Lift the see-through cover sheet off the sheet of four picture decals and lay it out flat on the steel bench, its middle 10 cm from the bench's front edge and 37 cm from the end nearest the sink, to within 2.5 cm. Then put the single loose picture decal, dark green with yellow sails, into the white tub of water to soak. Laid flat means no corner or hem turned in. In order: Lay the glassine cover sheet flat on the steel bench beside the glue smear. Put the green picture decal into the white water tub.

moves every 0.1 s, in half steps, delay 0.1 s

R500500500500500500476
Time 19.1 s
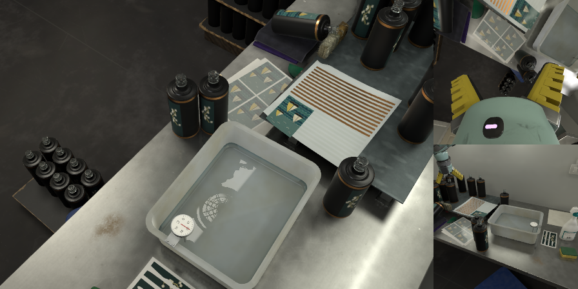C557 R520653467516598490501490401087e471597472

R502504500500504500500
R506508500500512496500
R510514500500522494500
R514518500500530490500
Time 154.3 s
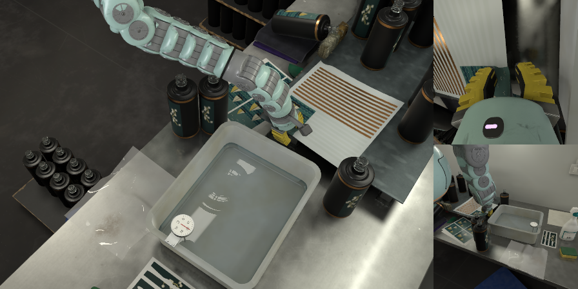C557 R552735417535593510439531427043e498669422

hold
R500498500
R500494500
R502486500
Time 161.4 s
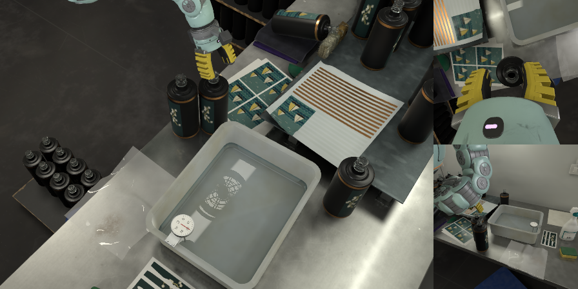C557 R502693436532591472432501427052e446645463

hold
R492514502e490510492
R484528502e480520484
R482536500500500502500e480518486
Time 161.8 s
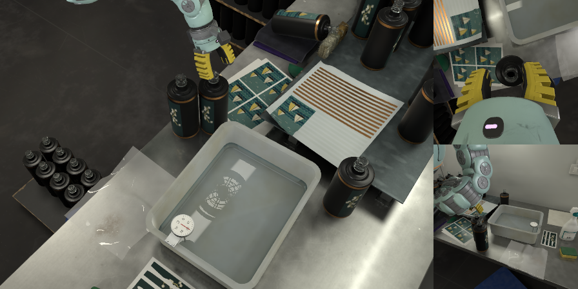C557 R501695436531591471432500427052e444647462

R488534500e488512494
R494530500e494510498
R496524500
R500512500498500500500
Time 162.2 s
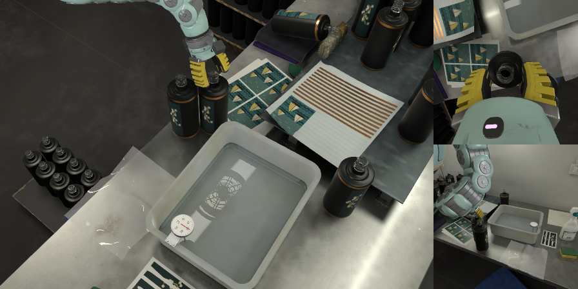C557 R498702436530591471432500427052e443650461

hold
hold
hold
R500500500500500500460
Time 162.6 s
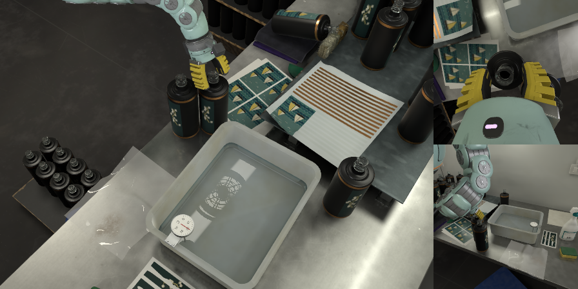C557 R498703437531591471432499427052e443650461

R500500500500500500460
R500500500500500500460
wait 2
R500500500500500500460
R500500500500500500460
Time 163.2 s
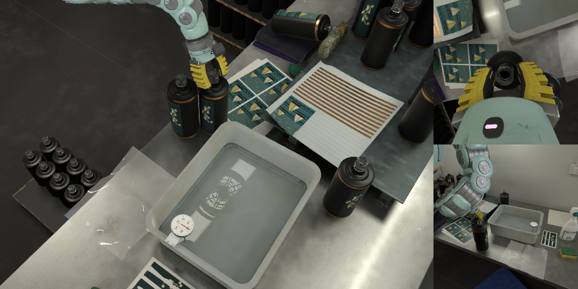C557 R498703437531591471432499427032e443650461

hold
hold
hold
hold
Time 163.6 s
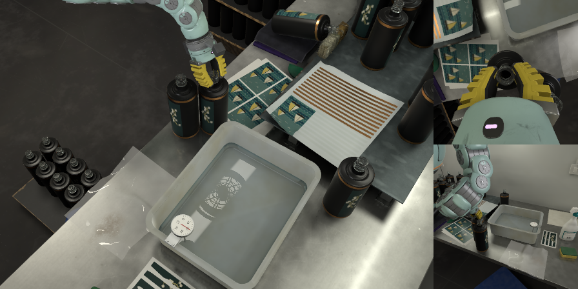C557 R498703437530591470432499427023e443650461

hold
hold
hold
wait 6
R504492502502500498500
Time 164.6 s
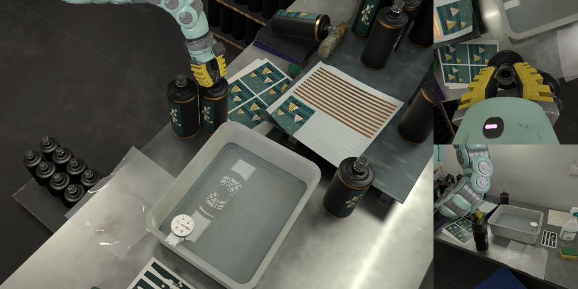C557 R498703437530591470432499427023e443650461

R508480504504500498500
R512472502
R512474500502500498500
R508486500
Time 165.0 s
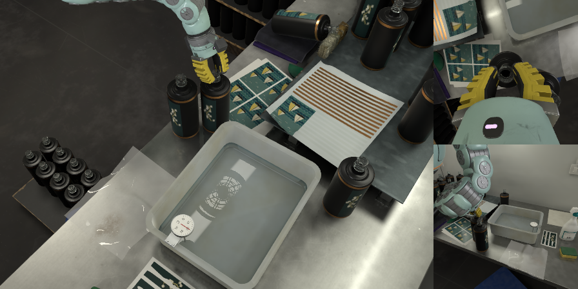C557 R500698437531591472432501427025e444648461

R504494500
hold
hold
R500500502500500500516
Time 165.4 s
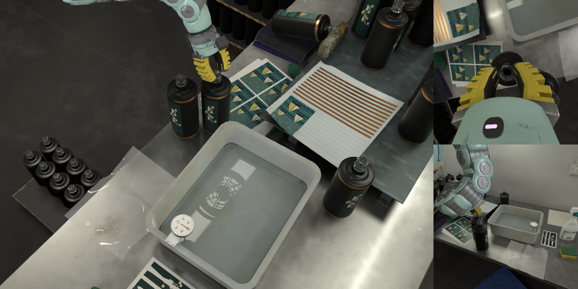C557 R501697437532591473432501427034e445648462

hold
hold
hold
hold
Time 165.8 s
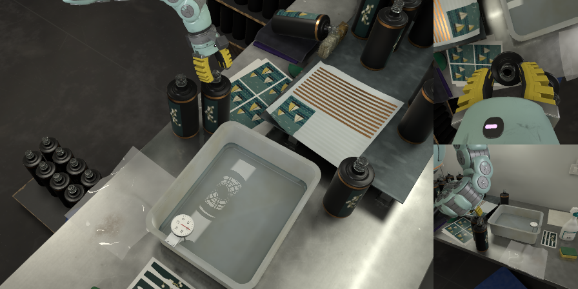C557 R501697437531591473432501427045e445648462

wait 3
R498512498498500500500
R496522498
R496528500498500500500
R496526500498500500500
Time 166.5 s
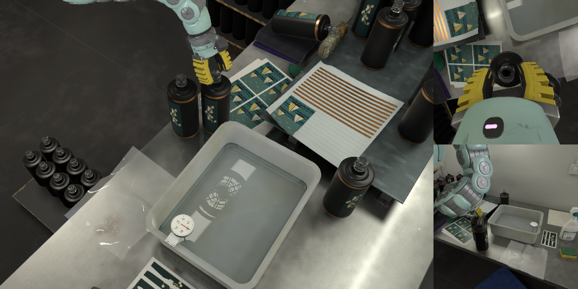C557 R500701437531591472432501427045e444649462

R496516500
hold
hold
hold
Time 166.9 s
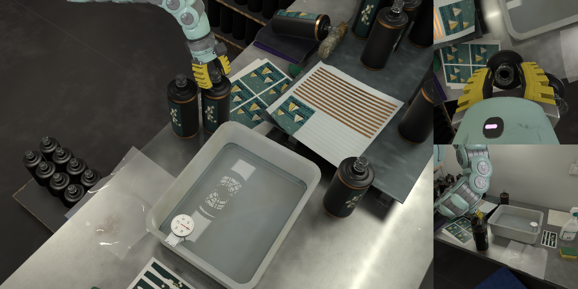C557 R500703437531590471432500427045e444650462

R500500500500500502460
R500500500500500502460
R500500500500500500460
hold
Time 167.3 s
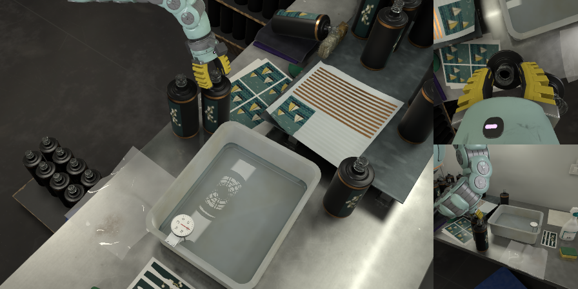C557 R500703437531591471432500427045e444650462

hold
R500500500500500500460
hold
hold
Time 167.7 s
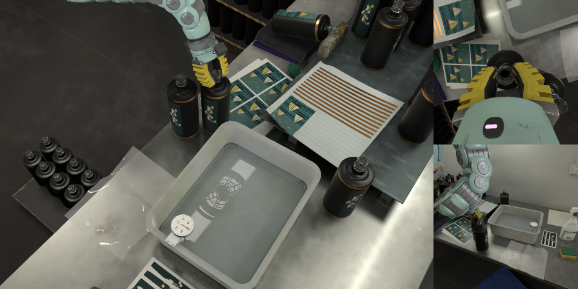C557 R500703437531591471432500427024e444650462

hold
hold
hold
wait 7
R502492500
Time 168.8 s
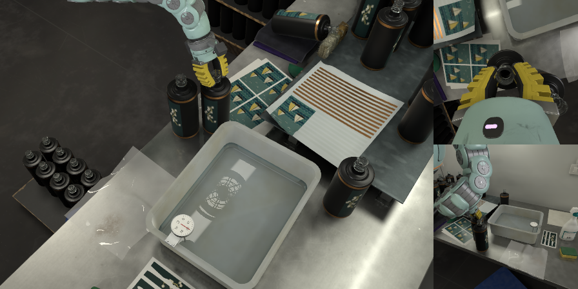C557 R500703437531591471432500427023e444650462

R502482500
R506474498e502494496
R504474500e500496496
R502480500
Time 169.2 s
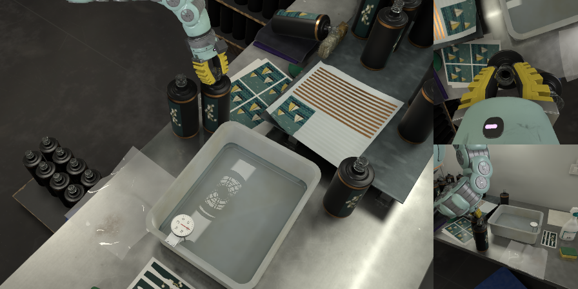C557 R500700437531591471432499426022e445649462

hold
hold
R502498500
R504494500
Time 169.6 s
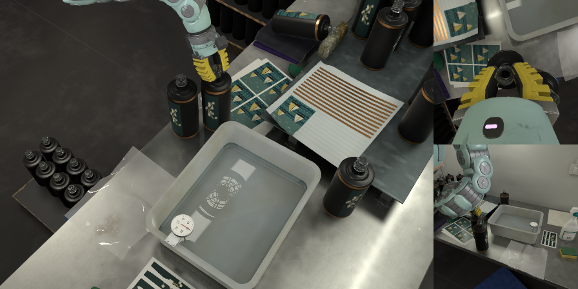C557 R500698437531591471432499427022e444648462

R520484506
R538472510502500498500
R556452516
R562438516
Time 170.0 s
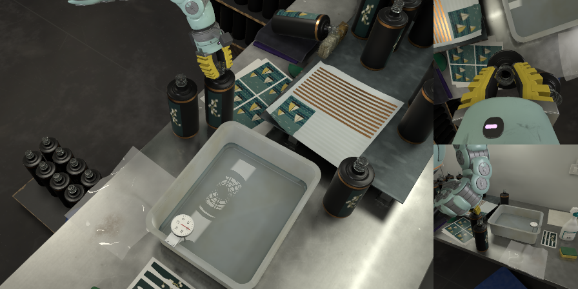C557 R505695439530591472432500427022e451648464

R558424512
R550422502e562458528
R552432488500500498500e568452526
R564450476e580454514
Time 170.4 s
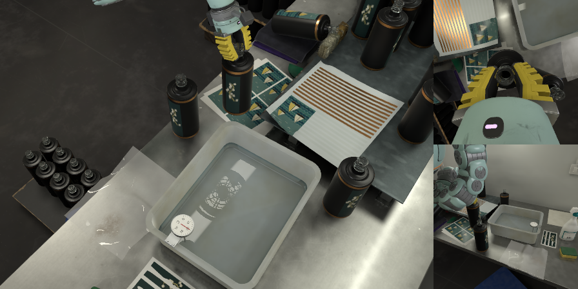C557 R517680441531591472432500427022e466640470

R576470462e586468494
R584484454
R588494454
R588496452500498496500
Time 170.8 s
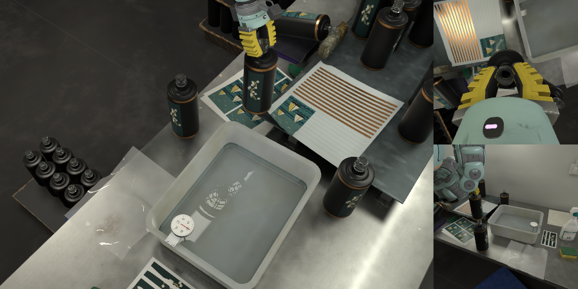C557 R533675434530591471432499427022e484636466

R588496454
R586496454
R586496454
R586496454
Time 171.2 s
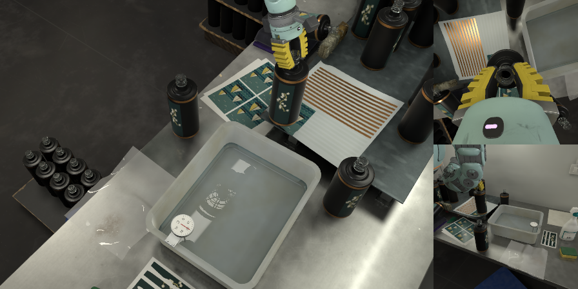C557 R551676425530591471432499427022e500635453

R580500458500500496500
R574502462
R564506470
R558506472
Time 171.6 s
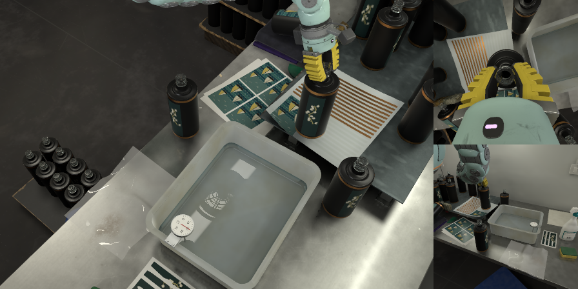C557 R567678416530591470432498427022e512631437

R550510478e540478444
R546510480502498498500e542472452
R544510484e546462460
R538506486e544458472
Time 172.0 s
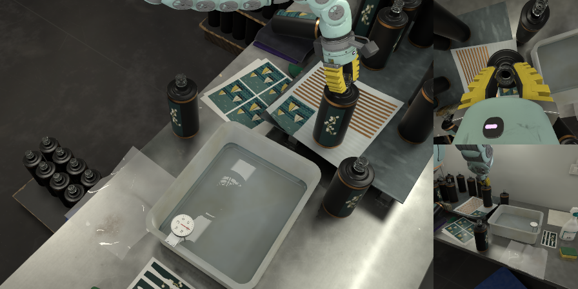C557 R577681410530591470432499427022e522625426

R524500496e526474490
hold
hold
R502498504
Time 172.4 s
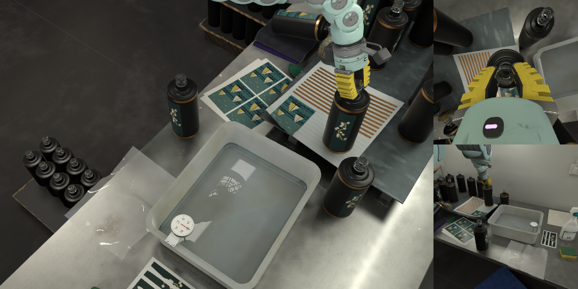C557 R581682409531591471432500427022e525621424

hold
R502500500
R500504502
R500506500
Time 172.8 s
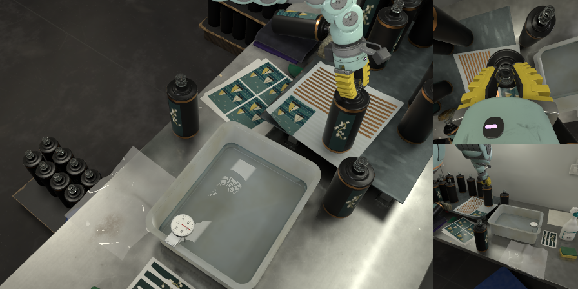C557 R581682409531591471432500427022e525622424

R502506500
R502502500
R502500500
R502500500
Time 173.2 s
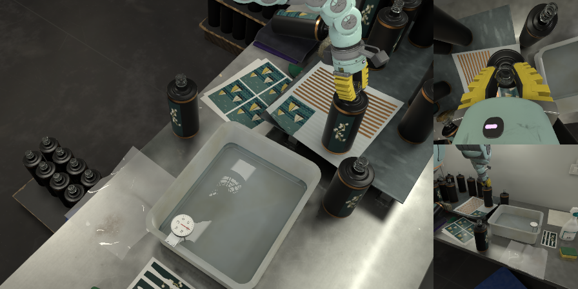C557 R580684409531591472432500427022e526622425

R502500500
R502500502
R502502500
hold
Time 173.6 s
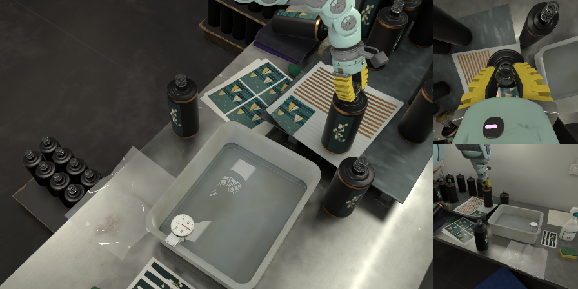C557 R580685409531591472432500427022e526622425

R502500498
R502500498
R502500500
hold
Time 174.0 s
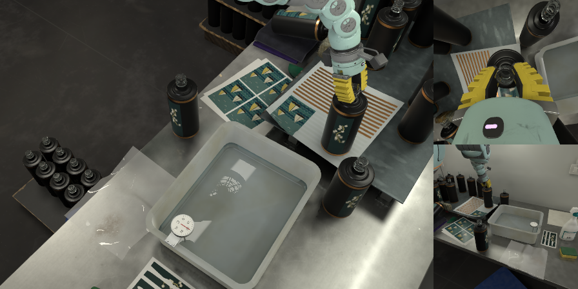C557 R581686409531591472432500427022e527621425

hold
R502498500
hold
hold
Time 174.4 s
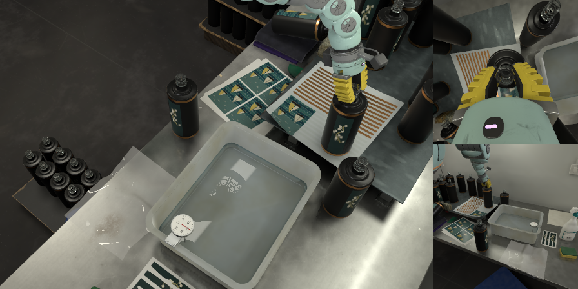C557 R581686409531591471432500427022e527621425

hold
R502500500
hold
R500502500
hold
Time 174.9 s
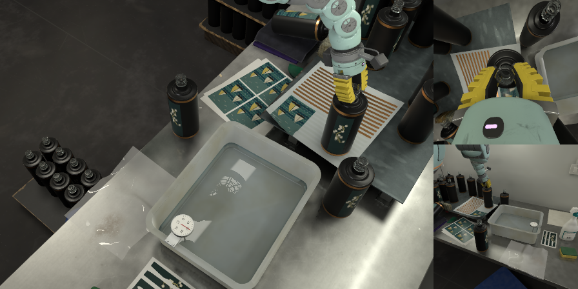C557 R581686409531591471432500427022e527621425

R500496500
hold
hold
hold
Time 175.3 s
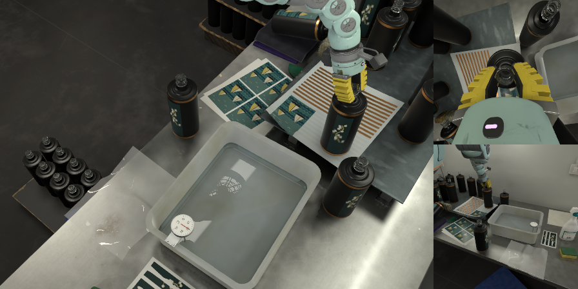C557 R580686409531591472432500427022e527621425

hold
hold
hold
hold
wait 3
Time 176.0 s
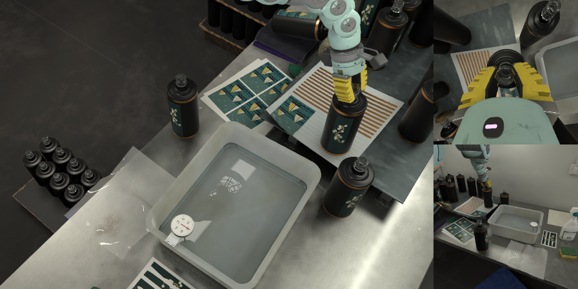C557 R581686409531591472432500427022e527621425

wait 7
R502498500500500500529
R502500498
hold
hold
hold
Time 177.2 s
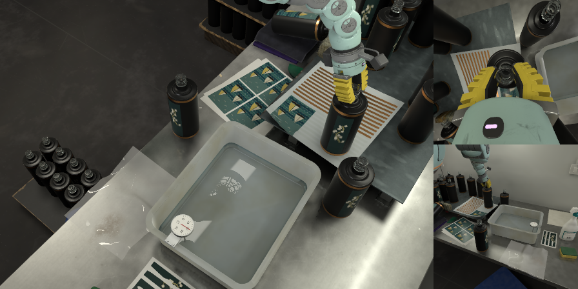C557 R581686409531591472432500427030e527621425

hold
hold
hold
hold
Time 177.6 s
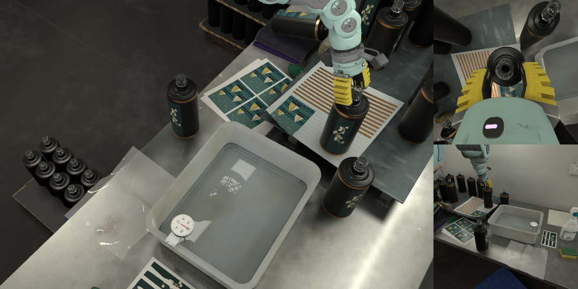C557 R581686409531591472432500427049e527621425

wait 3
R490496508500500500494
R480490518
R472488522e458524508
R462494526504498498500e448532516
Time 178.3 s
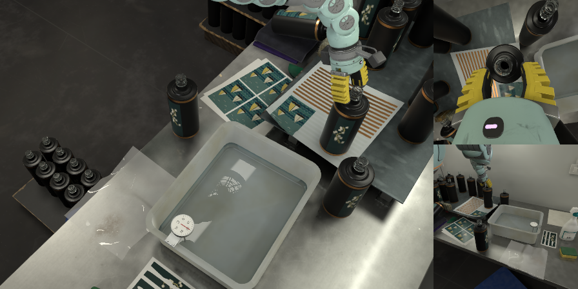C557 R578684411531591472432500426049e522624425

R452496524506498498500e442534526
R446502520510498498500e440528528
R454506514510498498500e448522534
R456508508510498498500e458520542
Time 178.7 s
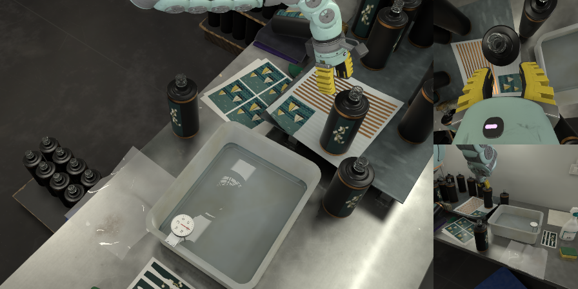C557 R569684416533591477434506425045e510630431

R456510510512496498500e462518548
R448522506514496498500e464518542
R440548506524494498500
R438574504532492500500e466548504
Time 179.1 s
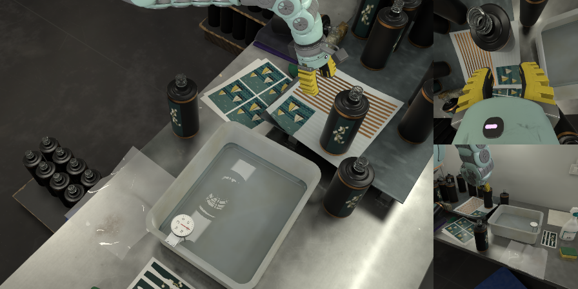C557 R560686417536592487436514425045e502634439

R454590496534492500500e476558466
R480586492530492500500
R490576494526494502500
R492552496518496502500
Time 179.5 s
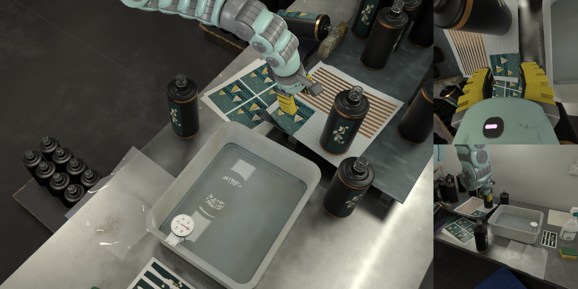C557 R551705417535593510439531427045e498645428

R496524496
hold
hold
hold
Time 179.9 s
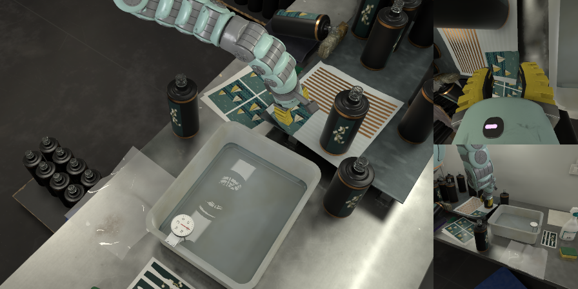C557 R551709416534593516440535428045e498646425

R500502500
R500512502e500512500
R500528500e500530500
R498544500e500548500
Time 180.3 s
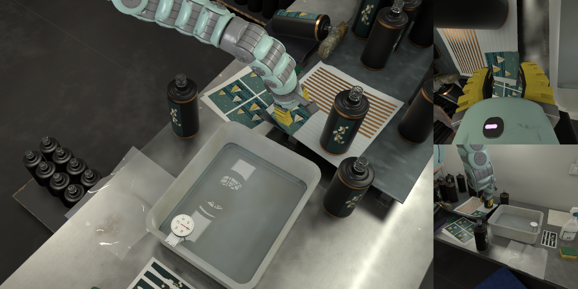C557 R551712417534593516440535428045e498649425

R500552500e500556500
R500558500e498560496
R502558500e498558494
R500554500e500554496
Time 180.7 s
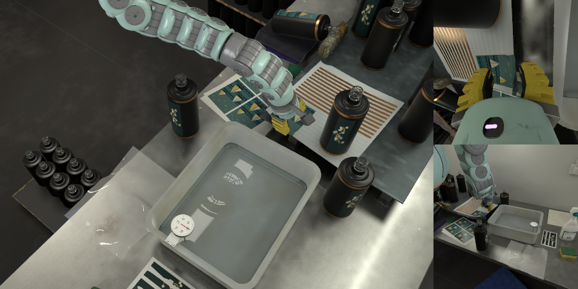C557 R551724416534593516440535428045e498660424

R500542500e500548504
R500526502
hold
hold
